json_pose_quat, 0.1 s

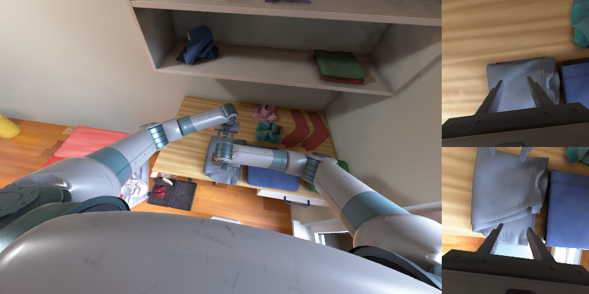R 458 33 895, 21 -6 -98, -1 -100 6, 62. L 646 76 895, 14 5 -99, 2 -100 -5, 62. Base. Head 10 58. Camera 124 13 1642, 52 9 -85, 17 -98 0
{"right": {"position": [0.458, 0.033, 0.895], "rotation": [0.031, 0.994, -0.003, 0.105], "gripper": 0.062}, "left": {"position": [0.646, 0.076, 0.895], "rotation": [0.027, -0.997, -0.007, -0.071], "gripper": 0.062}, "base": [0.000, 0.000, 0.000], "head": [0.174, 1.013]}

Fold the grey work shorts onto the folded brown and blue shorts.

{"right": {"position": [0.470, 0.092, 0.887], "rotation": [0.037, 0.994, -0.002, 0.101]}, "left": {"position": [0.656, 0.118, 0.887], "rotation": [-0.003, -0.999, -0.004, -0.054]}}
